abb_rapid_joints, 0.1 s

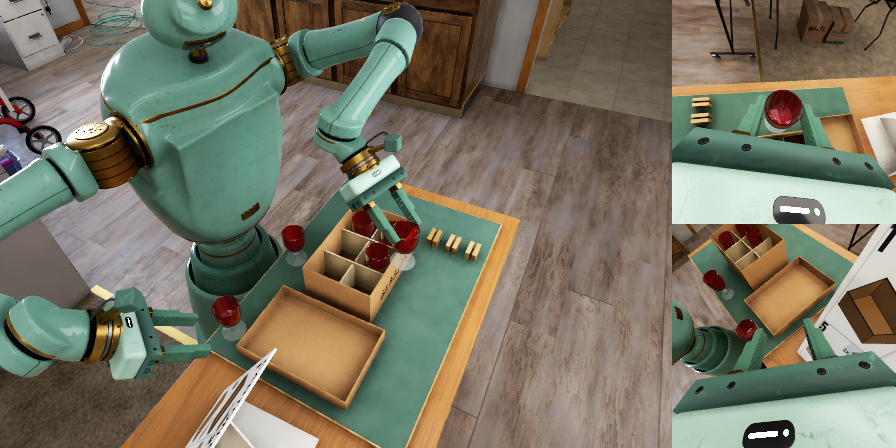R joints 106 90 -90 107 -69 77 -83, 461 -349 187, 26 71 -65, 94 -34 0, 53. L joints 127 17 -109 107 -147 81 72, 596 12 210, 77 -9 -64, -13 -99 -1, 48. Torso joints 243. Base. Camera 868 -468 759, -48 53 -70, 77 64 -4
T_ROB_R: MoveAbsJ [105.7,90.2,-89.6,107.3,-69.0,77.1,-82.5], vmax, fine, tool0;
T_ROB_R: g_MoveTo 52.9;
T_ROB_L: MoveAbsJ [126.6,16.6,-109.4,107.2,-147.0,81.5,71.7], vmax, fine, tool0;
T_ROB_L: g_MoveTo 47.5;
Set_torso [243.0];
Set_base [0.0,0.0,0.0];

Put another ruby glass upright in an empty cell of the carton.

T_ROB_R: MoveAbsJ [105.4,90.0,-89.9,107.2,-68.9,76.8,-82.7], vmax, fine, tool0;
T_ROB_L: MoveAbsJ [126.4,21.0,-107.5,112.6,-145.9,75.5,67.6], vmax, fine, tool0;
T_ROB_L: g_MoveTo 37.7;
Set_torso [245.0];
Set_base [-0.1,0.0,0.0];
